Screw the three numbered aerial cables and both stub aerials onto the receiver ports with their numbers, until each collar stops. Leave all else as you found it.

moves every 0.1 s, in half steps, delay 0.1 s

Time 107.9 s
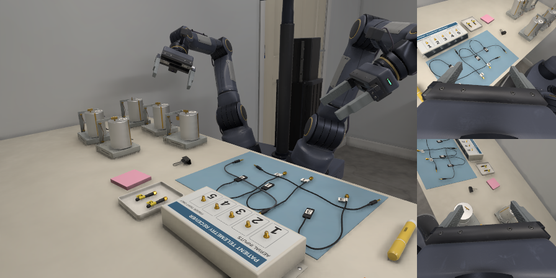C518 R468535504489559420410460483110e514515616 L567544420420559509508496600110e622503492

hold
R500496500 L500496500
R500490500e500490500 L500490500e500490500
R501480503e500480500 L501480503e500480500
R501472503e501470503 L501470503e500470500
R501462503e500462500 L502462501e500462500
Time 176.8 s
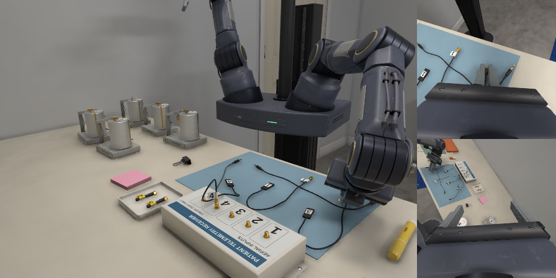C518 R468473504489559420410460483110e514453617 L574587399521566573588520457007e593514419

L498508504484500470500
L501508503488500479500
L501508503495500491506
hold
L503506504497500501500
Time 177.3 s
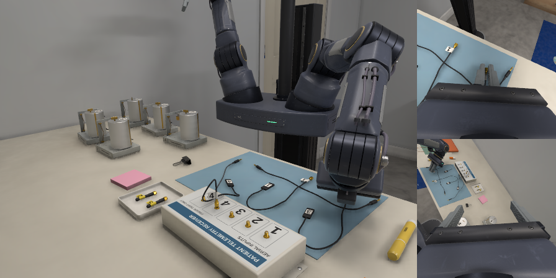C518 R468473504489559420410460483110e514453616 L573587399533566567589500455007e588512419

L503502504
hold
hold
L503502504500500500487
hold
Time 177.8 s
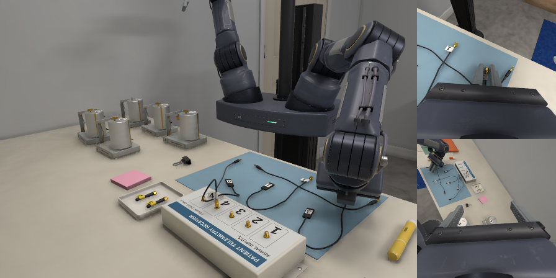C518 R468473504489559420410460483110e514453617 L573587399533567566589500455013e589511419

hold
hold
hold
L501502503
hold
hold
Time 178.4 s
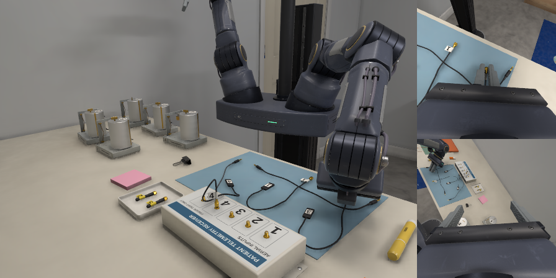C518 R468473504489559420410460483110e514453617 L573587399533567567589500455008e589511419

L499494502492502503500
L497486501485502508500
L494472499475506514500
L488462497466508519500
L475460492461512525500
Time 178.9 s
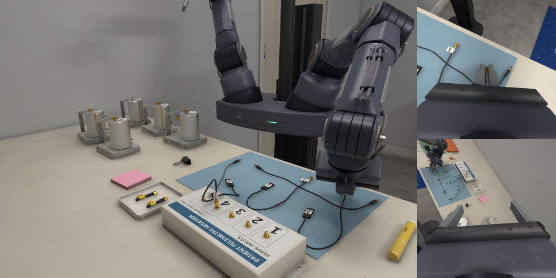C518 R468473503489559420410460483110e514453617 L572584398530577556588501452008e592502421

L464466487461516530500e541422529
L452476483464518532500
L443482479468520533500
L438486476467522535500
L438486476467522535500
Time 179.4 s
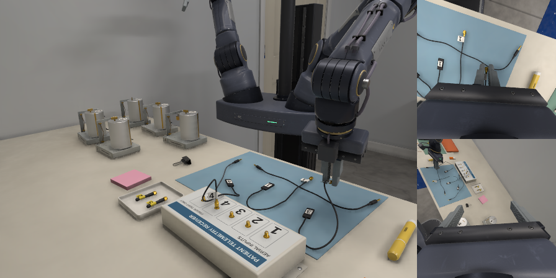C518 R468473504489559420410460483110e514453616 L560577394511597523578506438008e602482428

L438488476469522536500
L436488475469522536500
L436486475467522535500
L438486476467522535500
L436486475466522537500
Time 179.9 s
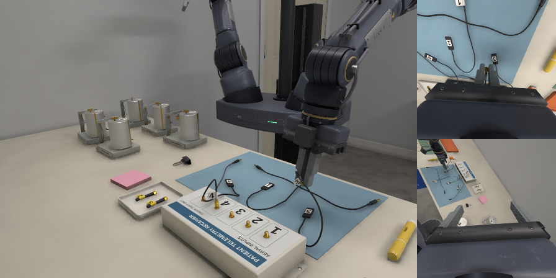C518 R468473504489559420410460483110e514453616 L543574387481598495561508421008e607477431

L438488476469522536500
L435490473471520532500
L436492471474516530500e510536480
L434496467479510525500
L435502464486506520500
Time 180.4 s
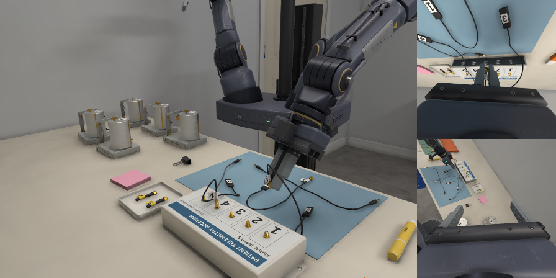C518 R468473504489559420410460483110e514453616 L525572380451584477544501410008e611481430

L434506461490504515500
L439508461494500513500
L451508469495498511500
L461510479496500507500
L479510488498500504500
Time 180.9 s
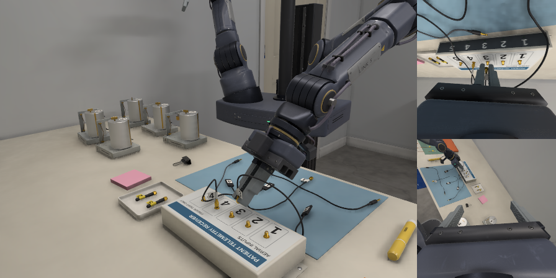C518 R468473504489559420410460483110e514453617 L509574370440575472543500409008e605492423

L491506496
hold
L501500503
hold
hold
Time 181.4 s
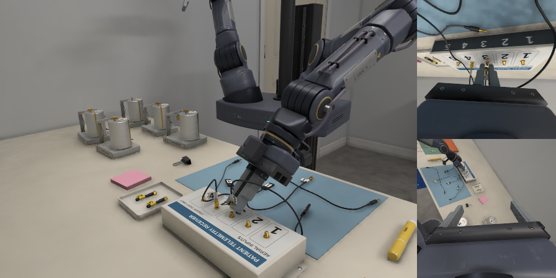C518 R468473504489559420410460483110e514453617 L507575369439574472542500409008e602496422

hold
hold
hold
hold
hold
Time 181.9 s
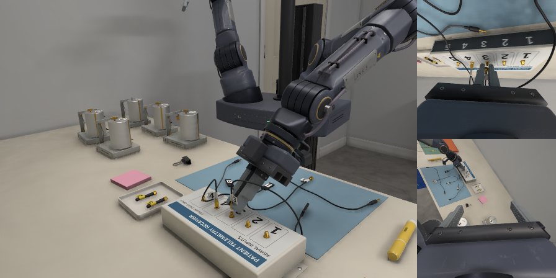C518 R468473504489559420410460483110e514453617 L507575369439575472542500409008e602496422

hold
hold
hold
hold
hold
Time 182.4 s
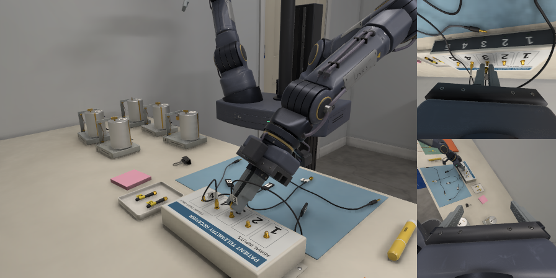C518 R468473504489559420410460483110e514453617 L507575369439575472542500409008e602496422

hold
hold
hold
hold
L502502501
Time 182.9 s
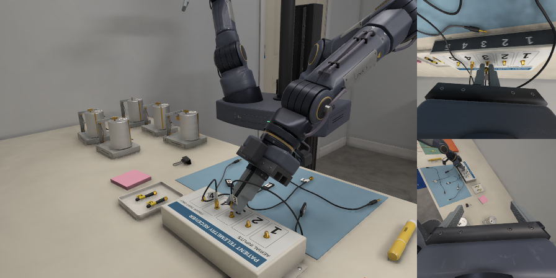C518 R468473504489559420410460483110e514453617 L507575369439575472542500409008e602496422

L502504501
L500506500
L500504500
L502504501
L502502501
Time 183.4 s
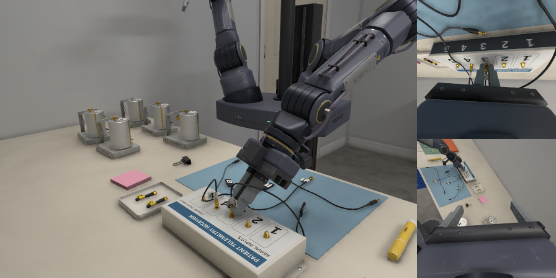C518 R468473504489559420410460483110e514453617 L507577369439574472542500409008e602497422

hold
L501502503500500500500
hold
hold
hold
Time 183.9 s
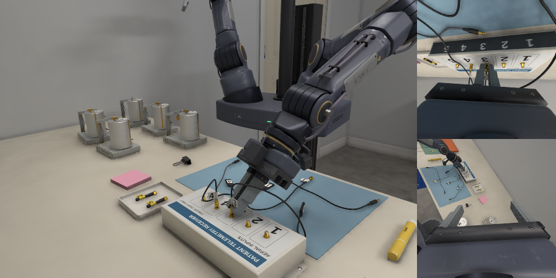C518 R468473504489559420410460483110e514453617 L507577369439574472543500409008e602497422

L498502504
hold
L497502501
L501502498
hold
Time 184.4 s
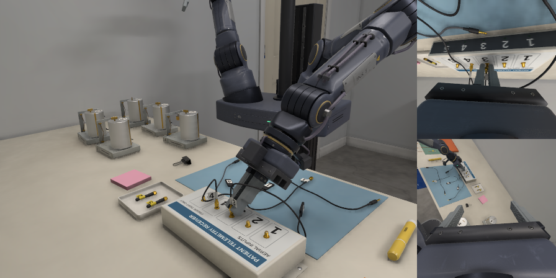C518 R468473504489559420410460483110e514453617 L507577369439574472542500409008e602497422

L504502500
L506498501
L507498504
hold
L506498505
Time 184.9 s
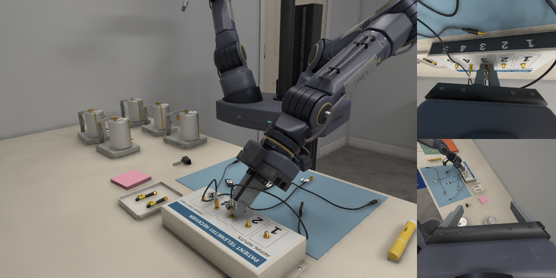C518 R468473504489559420410460483110e514453617 L507577368439574472542501409008e602497422

hold
L505498507
L505498509
hold
L503498508
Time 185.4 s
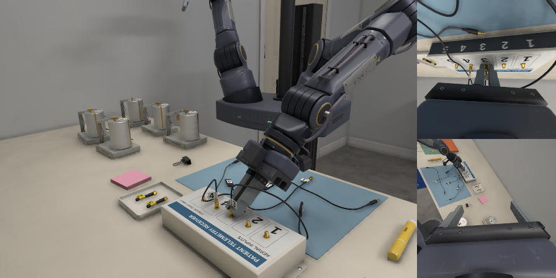C518 R468473503489559420410460483110e514453617 L507577368439574471543500410008e602497422

L501498507
hold
hold
L500500504500504500500
L501500503501510498500
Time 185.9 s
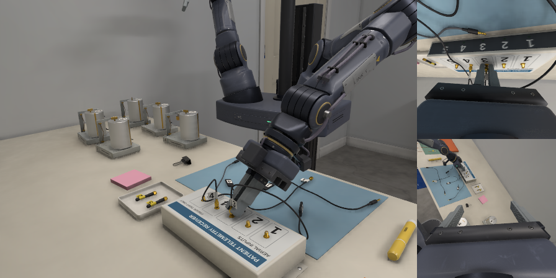C518 R468473504489559420410460483110e514453617 L507577368439574471542500409008e602497422

L501502503501524498500
L501502503500536500500
L499500502500544500500
L499500502500548500500
L499500502500546500500
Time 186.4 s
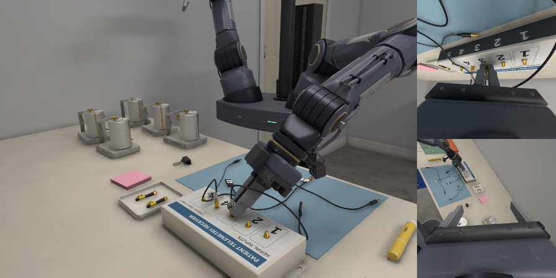C518 R468473504489559420410460483110e514453617 L507577368434575491514501401007e606510419

L499500502499538502500
L499496502497524501500
L499492502
hold
hold
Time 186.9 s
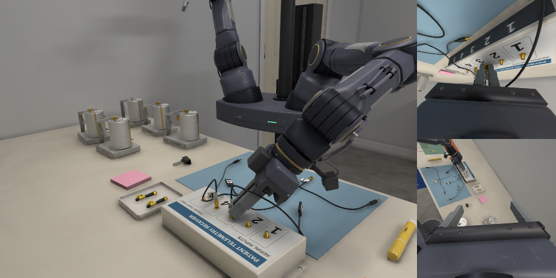C518 R468473503489559420410460483110e514453617 L507577368434575506492500400007e602518418

hold
hold
hold
L501498503500500500500
hold
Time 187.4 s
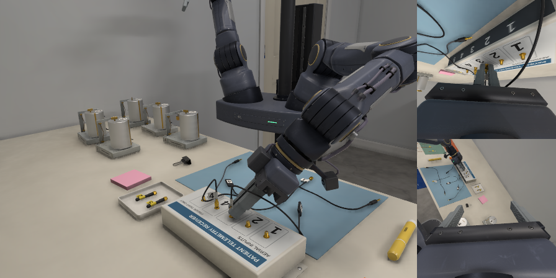C518 R468473503489559420410460483110e514453617 L507577368434575506492500400007e602518418

hold
hold
hold
hold
hold
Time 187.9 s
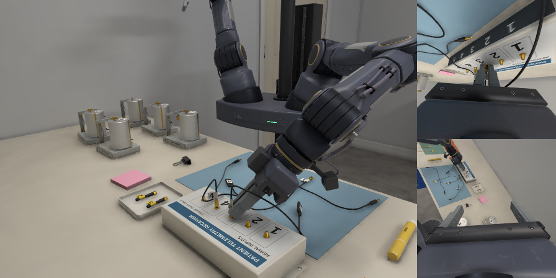C518 R468473504489559420410460483110e514453617 L507577368434575506492500400007e602518418

hold
hold
L501496503500500500510
L499494502500500500507
L499492502499500502500
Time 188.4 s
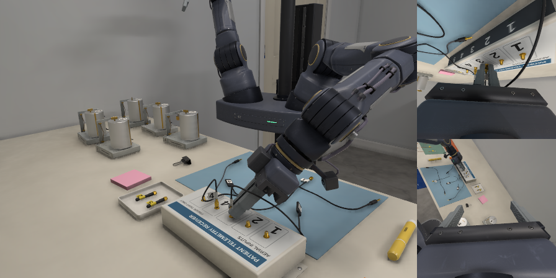C518 R468473503489559420410460483110e514453617 L507577368434575506492500400007e602518418

hold
hold
hold
hold
hold
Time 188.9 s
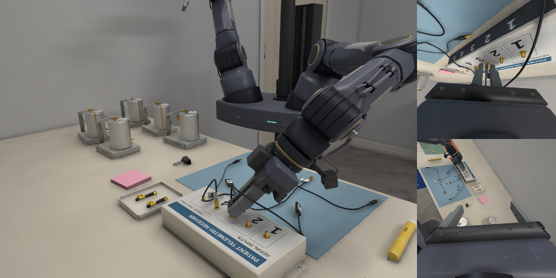C518 R468473504489559420410460483110e514453617 L507576368433574505492500400014e602518418

L502498501501490498500
L499500502503462490500
L496502503503434484500
L496502505504424482500
L498500504507420481500
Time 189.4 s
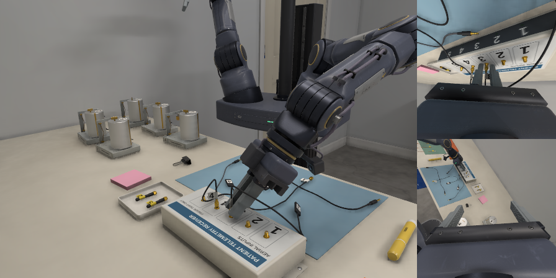C518 R468473504489559420410460483110e514453617 L506577368443580482531501405014e600502420

L501500503509418482500
L503498499511416483500e389424544
L504498500514414485500
L504496500517412488500
L504498500520410492500
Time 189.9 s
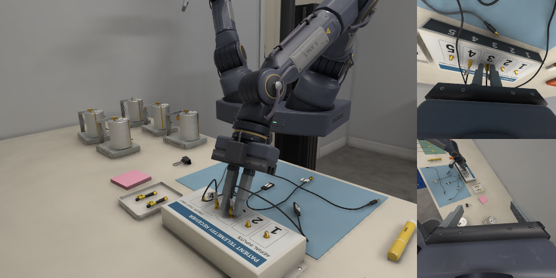C518 R468473504489559420410460483110e514453617 L507577368475589462584501446014e578485429

L502500501521410493500
L501500503522412495500
L502500505521414499493
L503500504515436501500
L502500501506468501500
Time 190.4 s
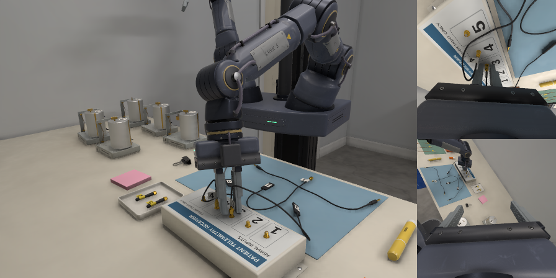C518 R468473504489559420410460483110e514453617 L507577368506596473597500524014e559493434

L502498501
L502498501500506500500
L502498501500542500500
L502500501500586500500e554474482
L502498501500614500500
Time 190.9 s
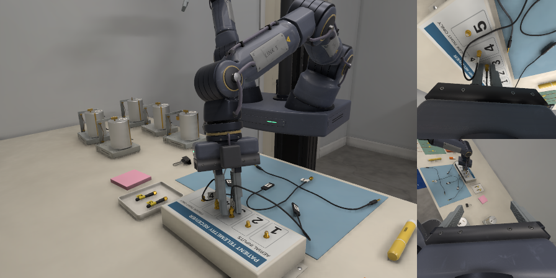C518 R468473504489559420410460483110e514453617 L507577368503597474599500511014e558495433

L502498501499620502500
L499498502499620502500
L499498502500616500500
L498498504501614498497
L496498503500614500500
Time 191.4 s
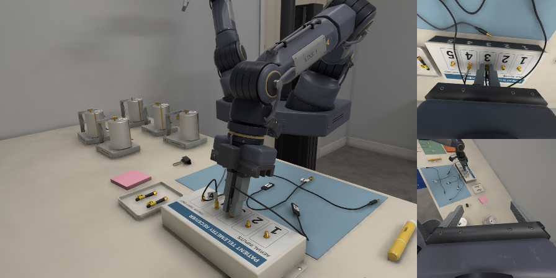C518 R468473504489559420410460483110e514453617 L507577368478597486556500417008e575494426

L498498504499588502500
L498498504499544502500
hold
hold
L498498504498500499500
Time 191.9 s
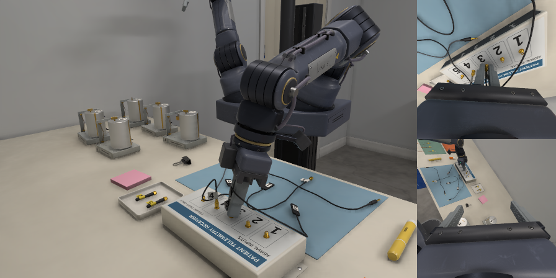C518 R468473504489559420410460483110e514453617 L507577368474596498508500400008e577503423

hold
hold
hold
hold
hold
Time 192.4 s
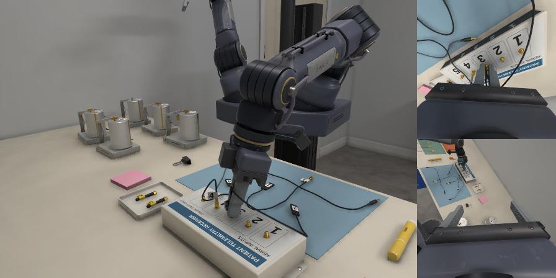C518 R468473504489559420410460483110e514453617 L507577368474597498508500400008e577503423

hold
L498498504500504500506
L498498504500506500500
L498498504500500500500
L498498504500486500500e503500499
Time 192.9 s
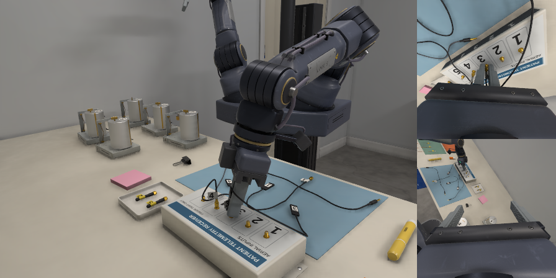C518 R468473504489559420410460483110e514453617 L507577368474597498506500400014e576503423

L499498502500448500500
L502498501500408500500
L502498501500390500500
L502498501500386500500
L503498499500384500500
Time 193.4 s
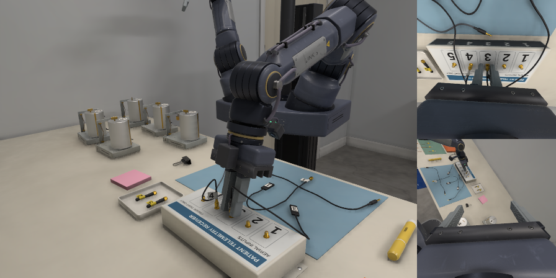C518 R468473504489559420410460483110e514453617 L506578368481597483567500426014e575495426

L502498501500382500500
L504498502500380500500e434510526
L504498502500382500493
L502498501498414499500
L501498503498458499500
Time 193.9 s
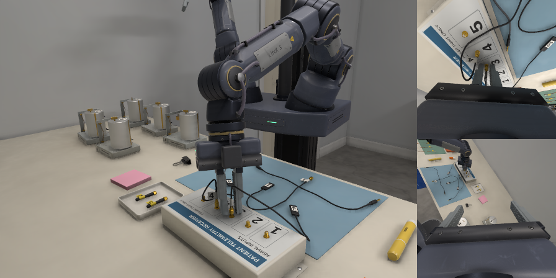C518 R468473504489559420410460483110e514453617 L507577368506597475597500522014e560494433

L504498502500492500500
L502498501500508500500
L502498501500546500500
L500498500500590500500
L500498500502616501497e569482474
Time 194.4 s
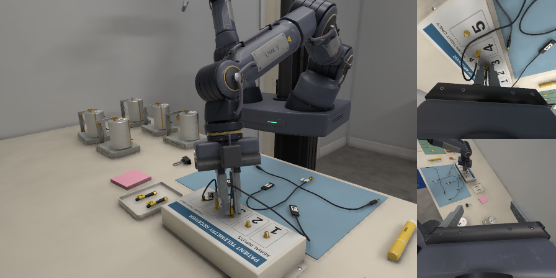C518 R468473504489559420410460483110e514453617 L507577368503597474600500508008e558494433

L499498502500618500500
L499498502500616500500
L499498502500616500500
L496498503500618500500
L496498503500612500506
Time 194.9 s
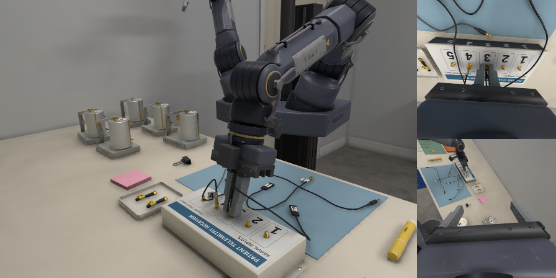C518 R468473504489559420410460483110e514453617 L507577368478597486554500416008e575495426

L498498504499588502500
L498498504499546502500
hold
L498498504500498500500
L502500501500464500500e504488500
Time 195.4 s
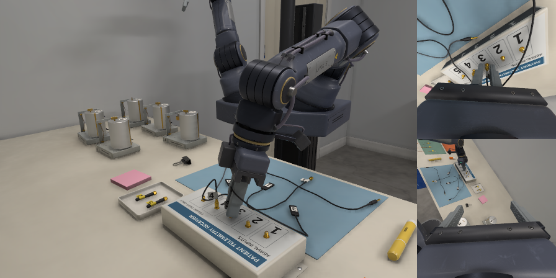C518 R468473504489559420410460483110e514453617 L506577369474596499506500400014e576503423

L502500501500422500500
L502498501500394500500
L502496501500386500500
L502498501500382500500e454468526
L502498501500380500500
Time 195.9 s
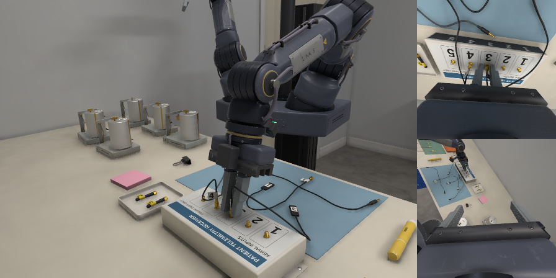C518 R468473504489559420410460483110e514453617 L507577368483597480576500435014e574494426

L502498501500382500500
L502498501500378500500
L502498501500400500493
L501498503500442500500
L504498502498482499500
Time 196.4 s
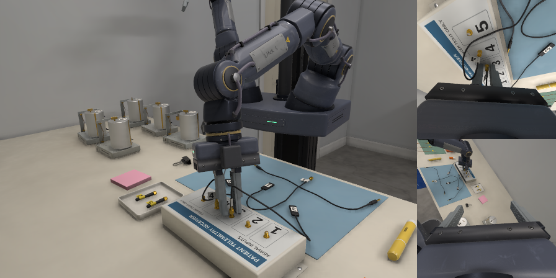C518 R468473504489559420410460483110e514453617 L507577368508597476596500530010e557496434

L502498501498500499500
L502498501500528500500
L500498500502572501500e548480484
L500498500500608500497
L500498500500622500500
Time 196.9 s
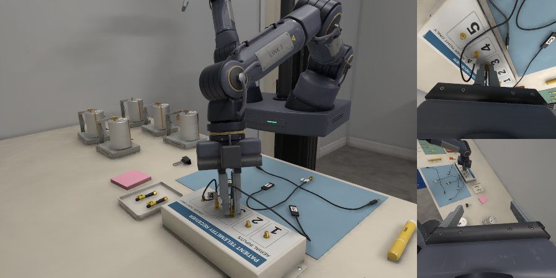C518 R468473504489559420410460483110e514453617 L507577368499597474600500496008e561494432

L499498502500618500500
L499498502500618500500
L496498503500614500500
L496498503500616500500
L498498504499602502507
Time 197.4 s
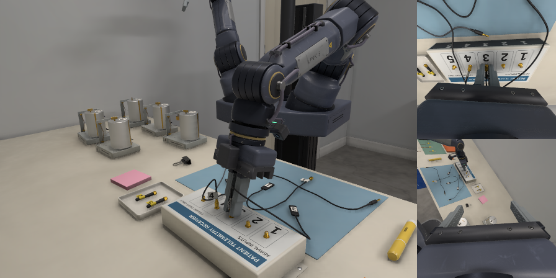C518 R468473503489559420410460483110e514453617 L507577368477597489543500410007e576496425

L498498504499558502500
hold
L498498504500502500500
hold
L502500501
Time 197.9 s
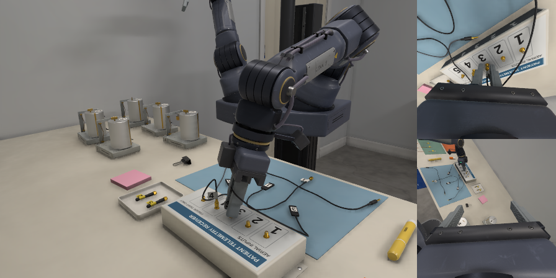C518 R468473504489559420410460483110e514453617 L506577369474596498508500400014e577503423

hold
hold
hold
hold
hold
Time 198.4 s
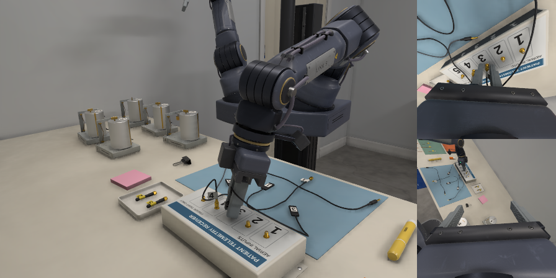C518 R468473504489559420410460483110e514453617 L506577368474596498508500400014e577503423

L500498500500454500500e505482504
L500498500500406500500
L501496503500386500500
L501496503500386500500
L502498501500382500500
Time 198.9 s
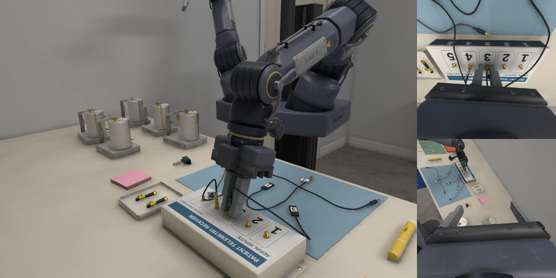C518 R468473504489559420410460483110e514453617 L506577368480597483566500425014e575496426

L502498501500378500500e439490528
L502498501500378500500
L504498500500384500493
L502498501498416499500
L501498503498460499500
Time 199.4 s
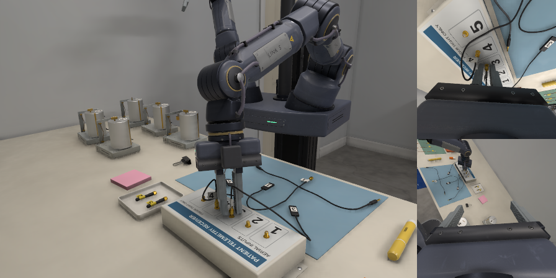C518 R468473504489559420410460483110e514453617 L507577368506597475597500523014e560494433

L503500504500492500500
L504498502500508500500
L502498501500546500500
L500500500502590501500
L499500502502614501497e570484472
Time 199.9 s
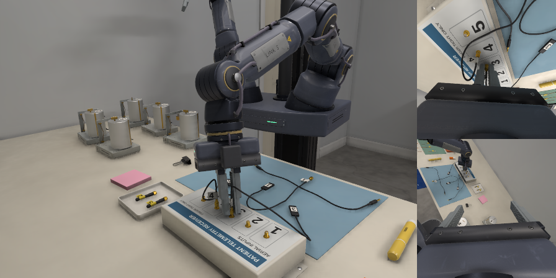C518 R468473504489559420410460483110e514453617 L507577368503596474600500509008e559494433

L499500502500622500500
L499500502500618500500
L498500504500616500500
L498498504500616500500
L498498504500616500507
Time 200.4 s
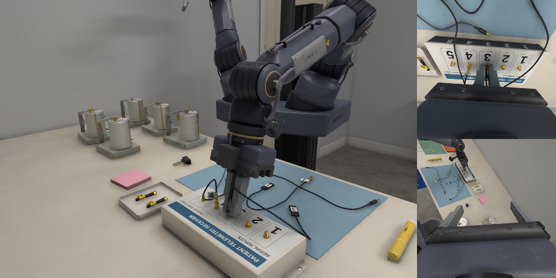C518 R468473504489559420410460483110e514453617 L507577368478597486555500417007e575495426

L500498504500590500500
L500498504500546500500
hold
L502500501500496500500
L502500501500464500500
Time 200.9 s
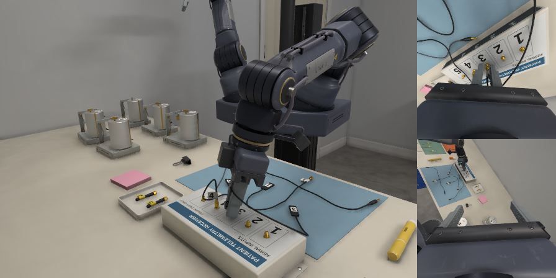C518 R468473504489559420410460483110e514453617 L506577369474597499506500400015e576503423

L502498501498422499500
L502496501498394499500e490454515
L500496500500388500500
L502500501500382500500
L502498501500382500500
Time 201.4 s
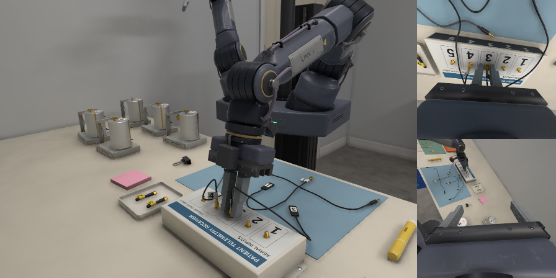C518 R468473504489559420410460483110e514453617 L506578368483597481575500434015e574495426

L502498501499378502500
L502498501500380500500
L502498501498398499492
L502498501498444499500
L504498502
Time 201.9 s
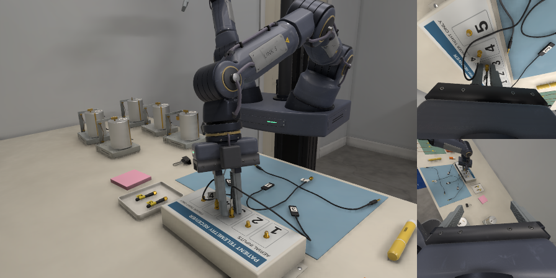C518 R468473504489559420410460483110e514453617 L507578368508596475596500528015e558495434

L504498502499500502500
L502498501500528500500
L500498500500574500500e545480482
L500500500502606501500
L499500502502620501500
